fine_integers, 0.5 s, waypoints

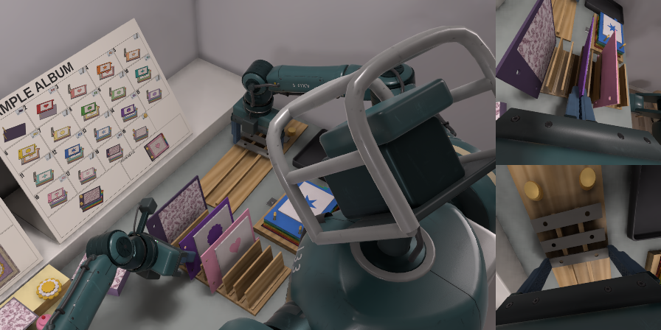R 565 -362 25, 1 1 -100, -98 -18 -1, 104. L 427 -2 70, -8 -72 -69, -97 -9 21, 2. Base. Camera -147 456 1037, 48 -53 -70, -74 -67 0
56476,-36231,2529,-24037,20063,-52,10429,42672,-226,6963,18476,-15491,5644,163,0,0,0

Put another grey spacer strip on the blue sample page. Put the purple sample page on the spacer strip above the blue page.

53644,-33910,8170,-23897,20204,-15,9600,43817,3718,13672,18463,-15494,5635,0,-5,4,1
